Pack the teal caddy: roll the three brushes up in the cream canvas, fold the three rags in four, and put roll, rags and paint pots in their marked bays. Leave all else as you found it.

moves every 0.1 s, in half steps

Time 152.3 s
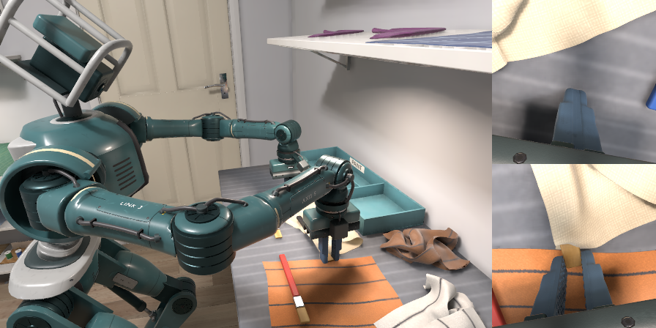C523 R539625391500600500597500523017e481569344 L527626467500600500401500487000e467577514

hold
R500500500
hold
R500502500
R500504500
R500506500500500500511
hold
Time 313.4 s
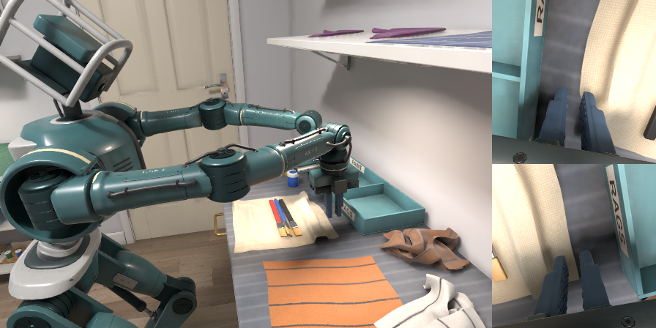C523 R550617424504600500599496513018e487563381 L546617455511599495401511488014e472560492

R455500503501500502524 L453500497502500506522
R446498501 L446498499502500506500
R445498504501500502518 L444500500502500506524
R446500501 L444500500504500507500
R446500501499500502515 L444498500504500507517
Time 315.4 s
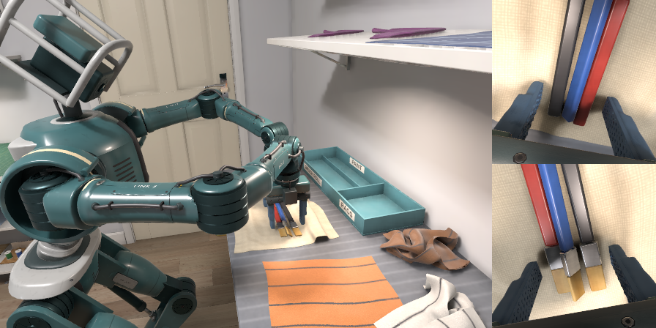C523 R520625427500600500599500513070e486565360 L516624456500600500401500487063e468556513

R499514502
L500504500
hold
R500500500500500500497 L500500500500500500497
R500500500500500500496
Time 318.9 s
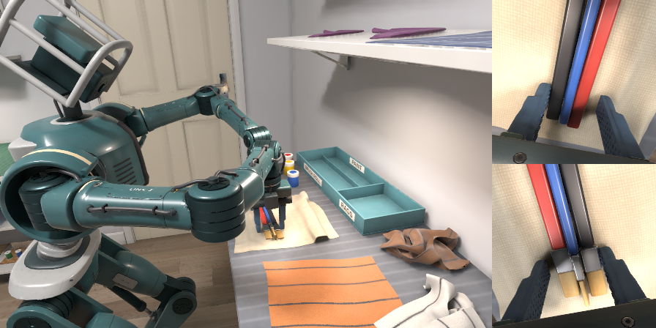C523 R509626425501600500599499513053e485565355 L504625454500600500401500487049e466554518

R500500500500500500505 L500500500500500500505
hold
R500500500500500500504 L500500500500500500504
hold
R500498500 L500498500
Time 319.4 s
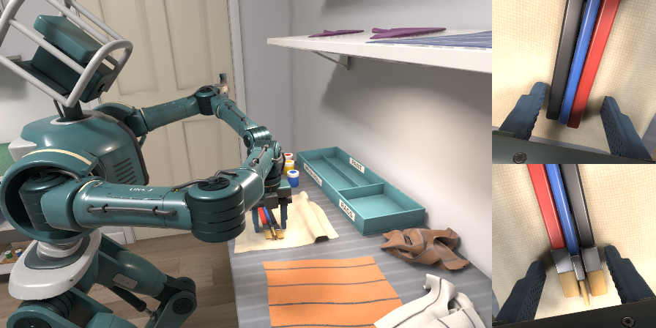C523 R509626425501600500599499513062e485565355 L504625454500600500401500487058e466554518

R499484496 L499486502
R500468492 L500470506
R499462490 L500464508
R500466492 L500466506
R501478496 L499478502
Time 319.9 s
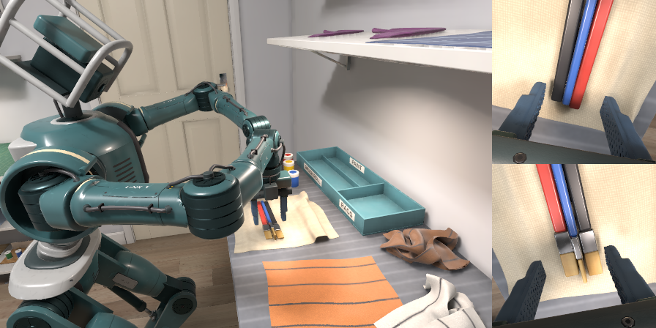C523 R509618424501600500599499513062e484561353 L504618455500600500401500487058e464551519

hold
hold
hold
R493500498505514496497 L494502500496486495500
R488500493510528493496 L488500501491472490497
R485500490512532492500 L484498503490468488500e483488528
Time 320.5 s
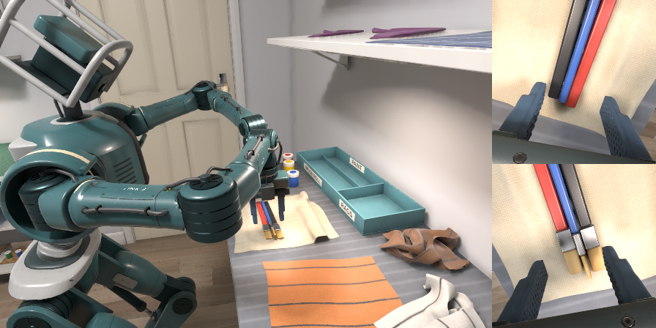C523 R508617423503600502600497506058e483561349 L503617455503600498402503480057e463550522

R485500492512532492500 L486500502490468488500e484486524
R485500492512534492500 L485500500490468488500
R485500492512534492496 L486500502490468488496
R485500492512532490500 L486500502491468490500
R485498492512532490497 L486498502491466490500
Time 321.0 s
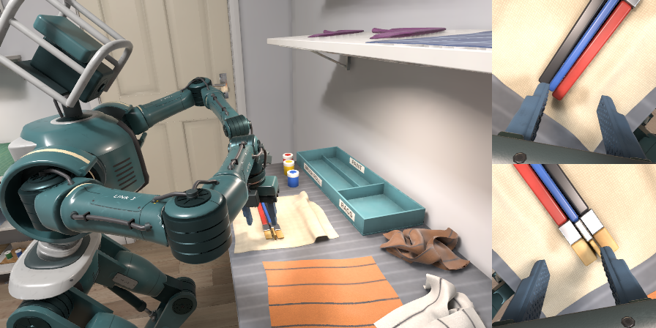C523 R503617421515598512595489471054e479562340 L499617456517598492415510448051e459548529

R487498491512532492500 L487498504490466488500
R487500491512532492500e488496481 L487500504490468488496
R487500491512534492500 L487500504490468488500e489492512
R486498489512534492496 L486498502490468488500
R486498489512532492500 L487498504490466488500
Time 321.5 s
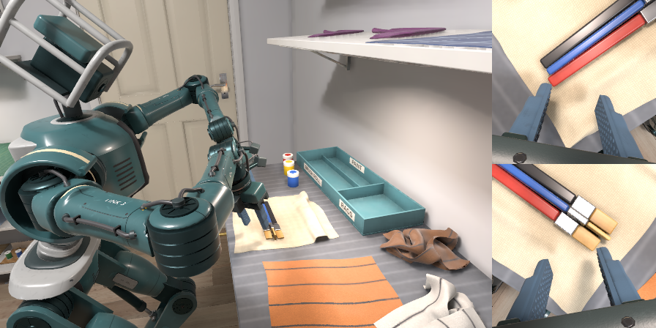C523 R499617418528594517580487441047e476562334 L495617457531594491437513423047e455546533

R486500489510532491500 L487500504491466490497
R486500489510532491500 L487500504491468490500
R485500490512532492496 L487498504490468488500
R486498489512534492500 L485498506490466488500
R486498487512534492500 L485498506490466488496e502496493
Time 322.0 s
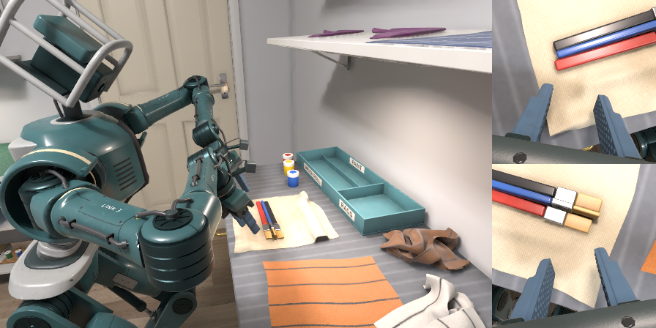C523 R496617415541590516556489418043e474564331 L491617459544590494466511406044e455547534

R486500487512532492500 L487500506492468488500
R486500487512532490495 L487500504492468488500
R486500489512534490500 L485500506491466490500
R485500490510534493500 L485498506491466490496
R484498488510532493500 L485500506490468488500
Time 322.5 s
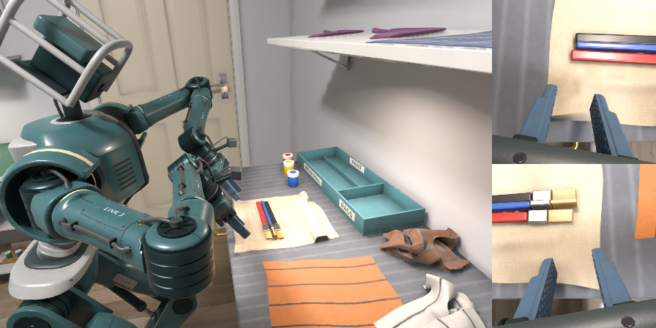C523 R492616412553584512530495405038e475567332 L488616460554584502495505400036e457548531

R486500487510530493500 L485502505490470488500
R489508493507518494500 L488506501494480493500
R493516498501506498500 L493512498
R496522499 L496516495
R498520499 L496516495e507502489
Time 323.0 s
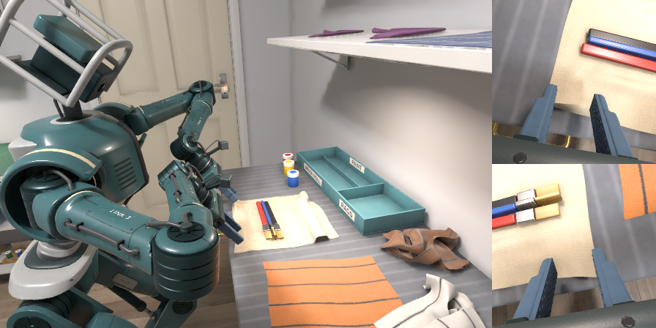C523 R489619410558581507513499401038e476571334 L485618460558581507513500401036e460551528

R498512499
hold
L500500500
hold
R500500500500500500497
R502502499 L496502499
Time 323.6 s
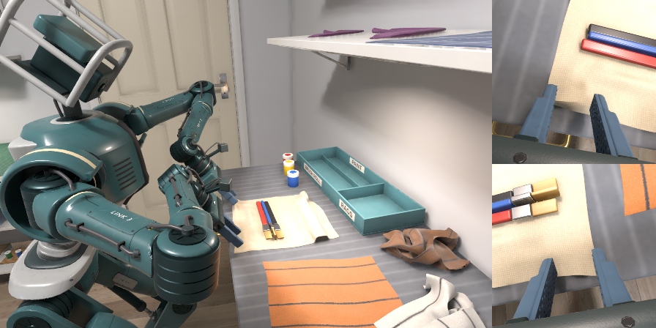C523 R489621410558581507513499401038e476572334 L484620460558581507513500401036e460551528

R502504501 L489504499
R502504501 L485506498
R502504501 L487506500
R502508501 L496508501
R502510501 L504510501
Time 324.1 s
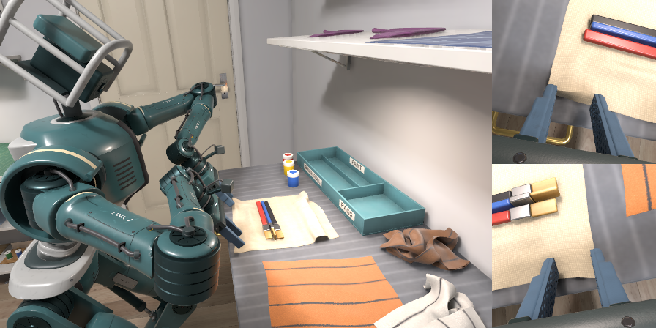C523 R489622410558581507513499401035e476573334 L482621460558581507513500401036e461552527

R502512501 L509512502
R502512499 L509512502
R500510500 L507510502
R500506500e501496498 L506508500
R500506500 L506508500
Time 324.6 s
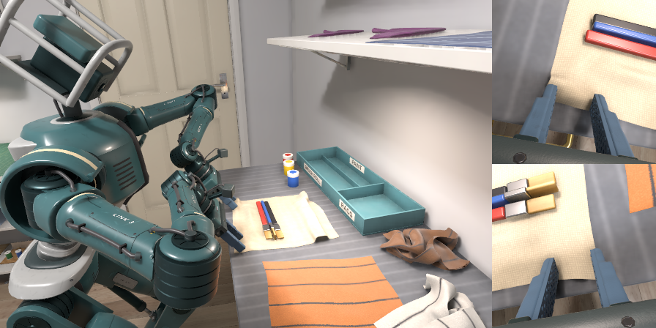C523 R490625411558581507513499401035e475574334 L484624460558581508513500401036e461554527

R500506500 L506508500
L502504501500500500497
R500504500501500502497 L502504501500500500508
L502504499500500500490
hold
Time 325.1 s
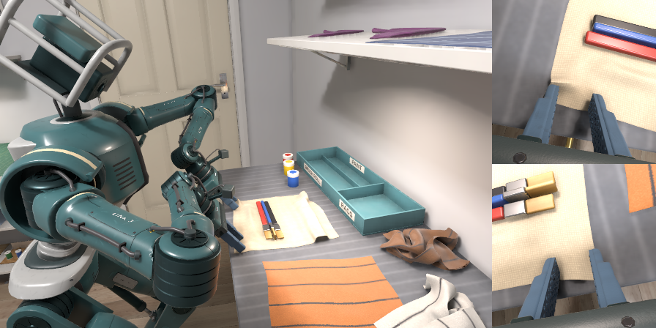C523 R490625410558581507513499401032e475574334 L485625460559581508513500401032e461555527

L500504500499500502506
L500504500
L501504502500500500500
hold
hold
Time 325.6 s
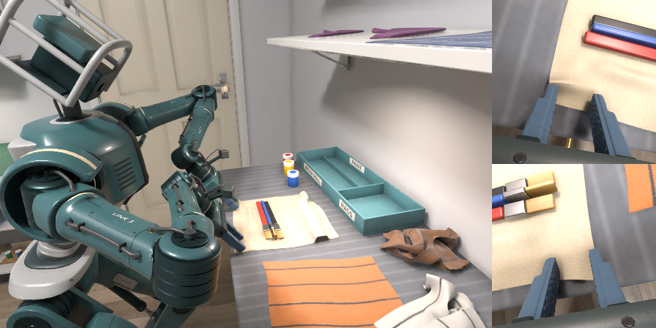C523 R490625410558581507513500401032e475574334 L485625460559581507513500401033e461555527

R501504502500500500496 L501504502501500502494
hold
hold
R500504500
R500504500501500502495 L500504500500500500495
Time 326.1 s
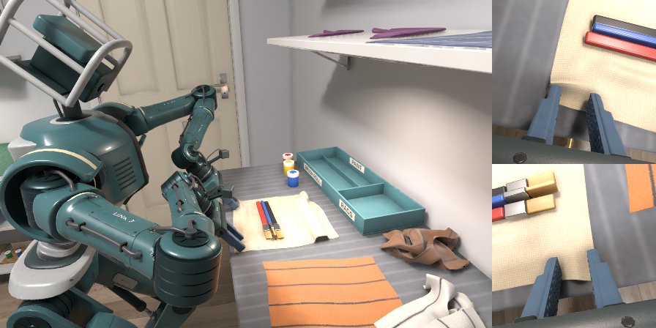C523 R490625411559581507513499401028e476574334 L485625460558581508513501401028e461555527

hold
L499504498
R501504502
R501504502501500502494 L499504498498500501495
R499504502
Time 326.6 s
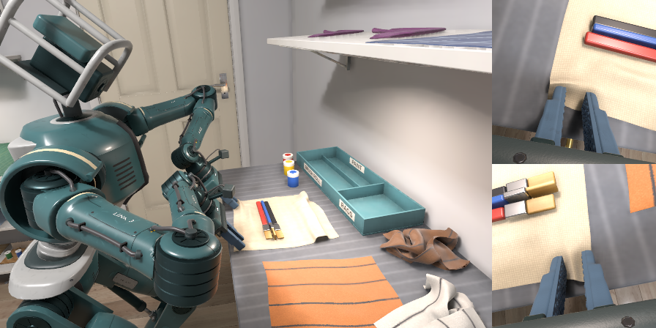C523 R490625411558581507513500401018e476574334 L485625460559580508513501401019e461555527

R499504502500500500495 L499504496499500502494
L501504496
R499504502501500502493 L501504496500500500493
R499504504501500502493 L501504496500500500493
hold
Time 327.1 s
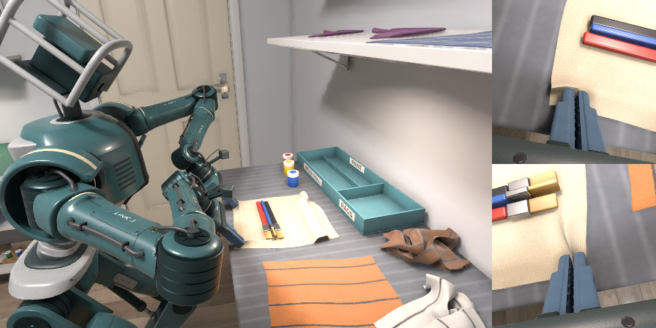C523 R490625411559581507512500401003e476574335 L485625460559581508513501401002e462555526

R501504502500498500495 L499504496499500502495
R499504504
hold
R501504502501500502500 L499504498
hold
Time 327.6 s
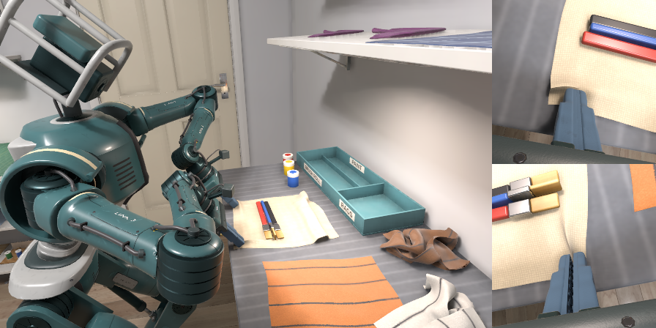C523 R490625412558581507513500401002e476574335 L485625459558581508513500401000e462555526

hold
L495504497
L491504498
L487504500
L485504500
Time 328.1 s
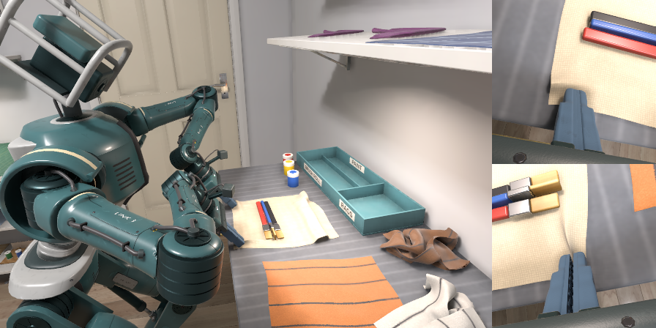C523 R490625412558581507513500401002e476574335 L484625459558581508513500401000e462555526

L485506500
L488504501500500500514
L492500502
L498494501501500502521e499488502
Le499488498
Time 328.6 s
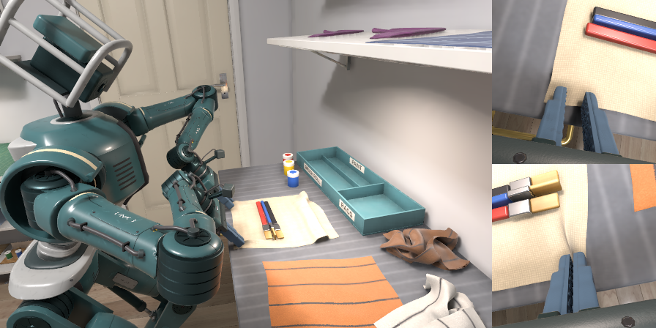C523 R490625412558581507513500401002e476574335 L482624460558581508513500401017e462555526

L504498499
L502500499
L500500500500500500507
L500500500
L502500499500500500507
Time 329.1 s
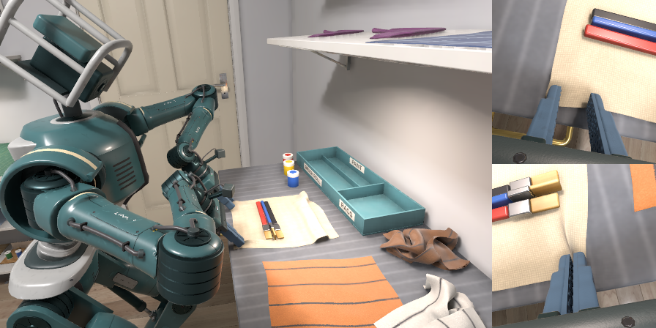C523 R490625412558581507513500401002e476574335 L482624459558581508513500401032e462554525

hold
L502500499500500500507
hold
L502502501
L502504501
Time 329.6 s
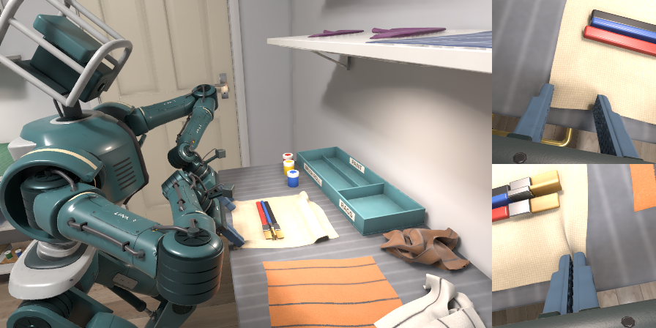C523 R490625412558581507513500401002e476574335 L483624459558581508513500401042e462554525

L502506499
L500508500
L500508500
hold
hold
L500506500499500502493
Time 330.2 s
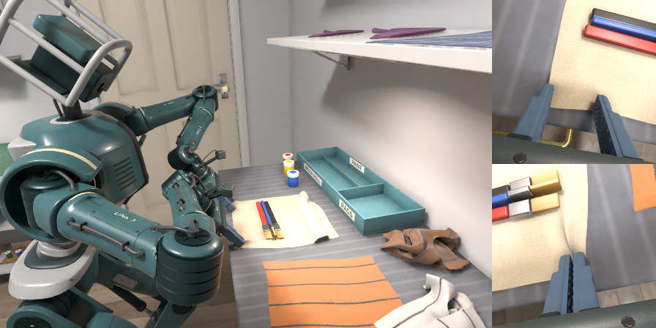C523 R490625412558581507513500401002e476574335 L483625459559580508513501401042e462555525

hold
hold
hold
L500506500498500501495
hold
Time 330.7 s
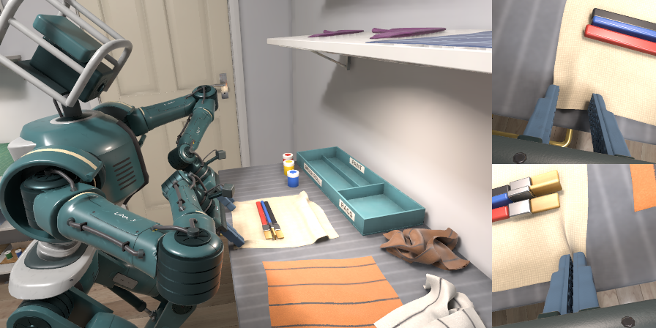C523 R490625412558581507513500401002e476574335 L483625459559581508513500401031e462555525

hold
hold
L501506498501502502495
hold
hold
hold
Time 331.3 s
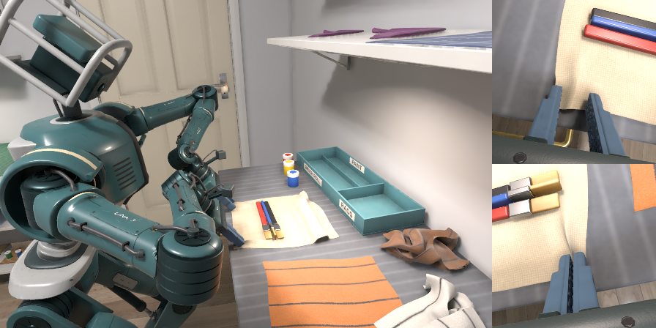C523 R490625412558581507513500401002e476574335 L483625459559581508513501401026e462555525

L499506498498500501495
hold
L499506498
L499506498499500502500
L499506498499500502494
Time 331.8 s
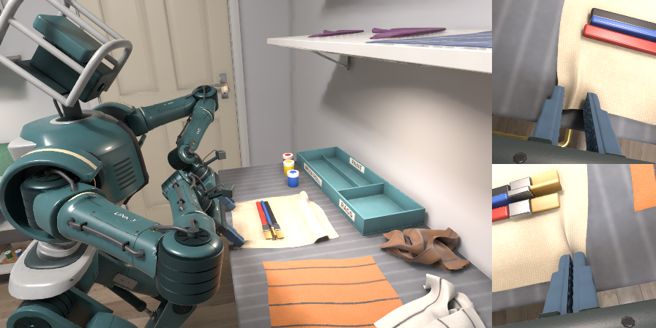C523 R490625412558581507513500401002e476574335 L483625459559581508513501401017e462555525

hold
hold
hold
L501506498499500502495
hold
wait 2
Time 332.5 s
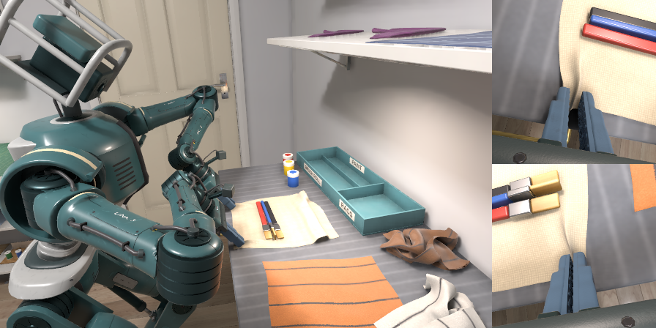C523 R490625412558581507513500401002e476574335 L483625459558581508513500401011e462555525

L499506498500500500494
L501506498500500500494
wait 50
L500506500
hold
hold
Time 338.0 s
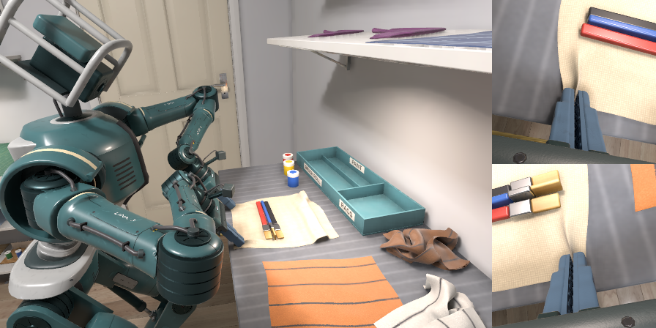C523 R490625412558581508513500401002e476574335 L483625458559581508513500401003e463555524

R502494499498500509500 L504494501499500511500
R504482501497500518500 L506482500497500520500
R504474501496500520500 L507474502497500520500
R504472501497500520500 L506472500497500520500
R509476502498500521500 L509476502498500521500
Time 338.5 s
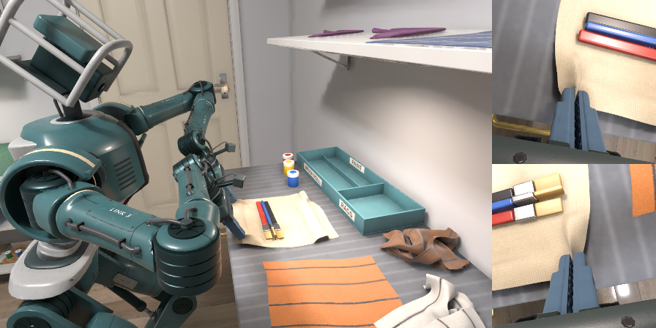C523 R491620412545589506513500401002e476570335 L484619458544589506513500401003e460551528

R513480502497500524500 L513480502496500522500
R513482502497500524500 L516482504496500522500
R513482502496500522500 L516482504496500522500
R515482502498500521500 L515480502496500522500
R515482502498500521500 L515482502499500523500
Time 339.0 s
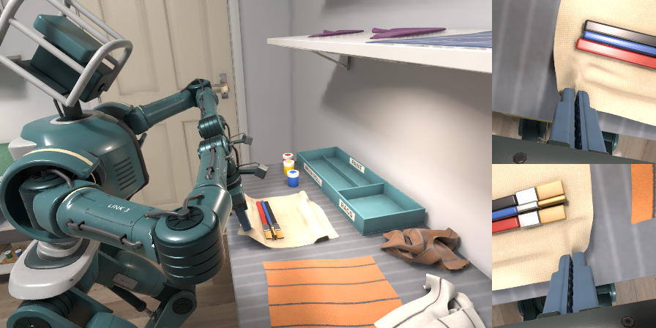C523 R495614413524597503513500401002e477566336 L488614459524597503513499401003e458550531

R517486501496500522500 L518488503499500523500
R520492503497500524500 L520494503497500524500e505498490
R522494504497500526500e510492518 L520496504497500526500e507502489
R521494502497500526500 L520496504497500526500
R520494503497500524500 L520496504497500524500
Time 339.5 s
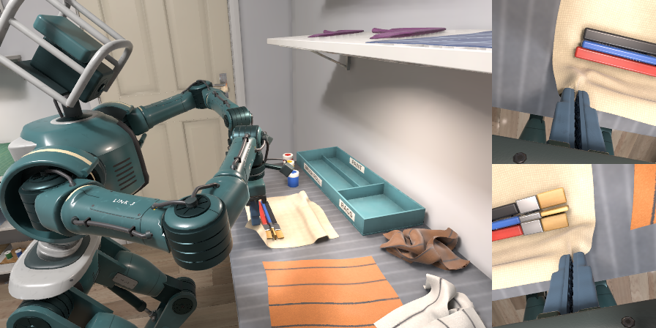C523 R500612414500600500513500401002e480564341 L493612459500600500513500401003e460550528

R520496503497500524500 L522496504497500524500
R520500503497498524500 L520500503499500523500
R520504503496498522500 L520506503499500523500
R520508503496500522500 L518508505498500521500
R520508503496500522500 L518506505498500521500
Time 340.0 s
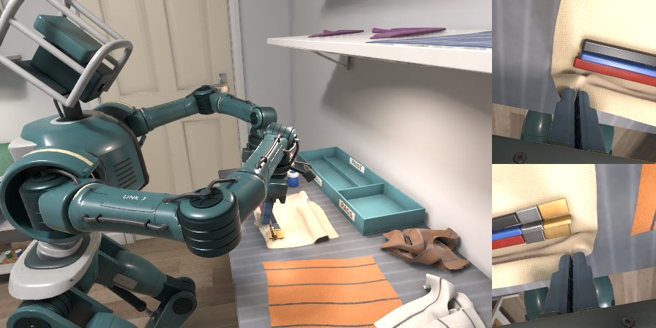C523 R505613414477597497513500401002e483566349 L499612460478597497513500401003e464555522

R519506501496500522500 L518506503498500521500
R519506501496500522500e510496533 L520508503498500521500
R520512503496500522500e511490538 L520512504497500524500
R521514502498500521500e510496541 L520516504499500523500
R521516502498500521500e509500545 L520518504498500521500
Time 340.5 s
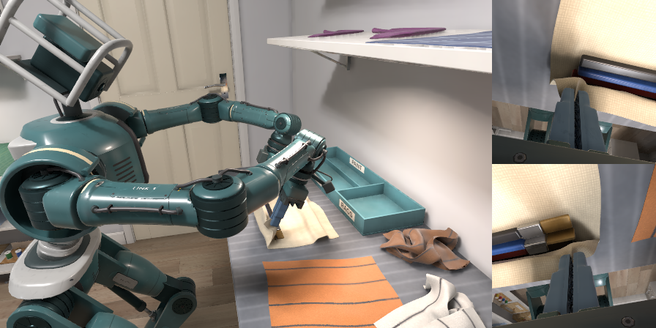C523 R511615415457590495513501401002e486566359 L504615461457590494513500401003e468560513

R520516503496500520500e508500548 L520516504497500520500
R511510501e505498532 L512510505500500513500
R504502499499500502500e503500510
Re502500501
hold
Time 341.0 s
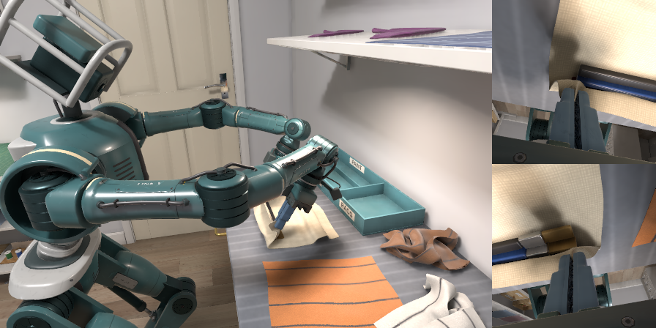C523 R513617415450587494513500401002e487566366 L506616461450586494513500401003e470564506

R502500499 L502500501
R504502499 L504502501
R508504500499498498500 L509504502501500498500
R511504501501498496500 L511504503501500496500
R511504501501500496500 L511504503
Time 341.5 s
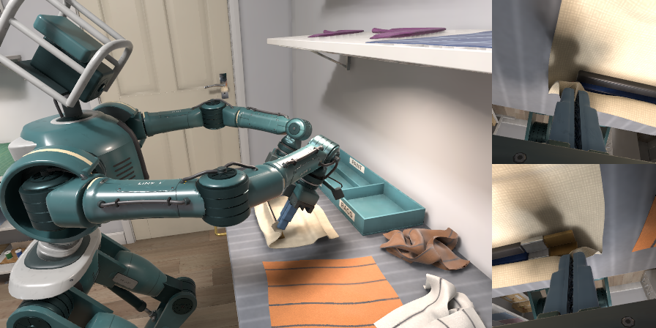C523 R514617415452587494513500401002e487566367 L508617461452587493513500401003e471564506

R511502501 L511504501501502498500
R508504500499500498510 L509504502501502498505
R506502498499500496506 L506502505501500498500
R505502496501500498505 L504500505499500498507
R503500497 L503500503499500498500
